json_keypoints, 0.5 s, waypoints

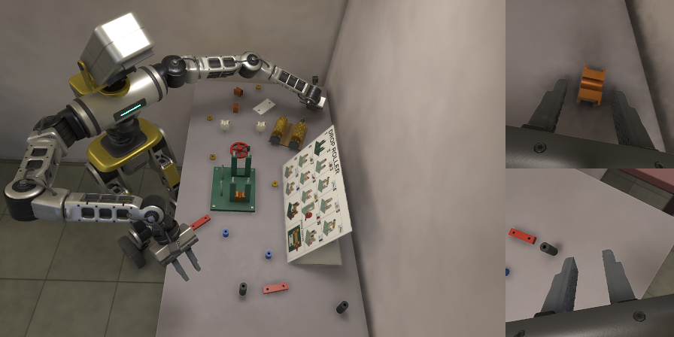R 623 -181 235, 60 -2 -80, -3 -100 0, 29. L 331 775 36, -22 55 -80, 93 37 0, 49. Base. Camera 938 -341 1166, -38 46 -80, 71 70 6
{"right": {"points": [550.1, -179.2, 330.5, 623.2, -156.9, 234.8, 621.8, -205.7, 234.8]}, "left": {"points": [357.8, 708.9, 132.4, 363.2, 788.2, 36.1, 299.1, 762.5, 36.1]}, "base": [0.0, 0.0, 0.000]}

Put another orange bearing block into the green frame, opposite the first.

{"right": {"points": [549.8, -179.4, 330.3, 623.2, -156.9, 234.8, 621.8, -205.7, 234.8]}, "left": {"points": [357.8, 708.2, 132.1, 340.3, 779.0, 36.3, 321.7, 771.6, 36.3]}}
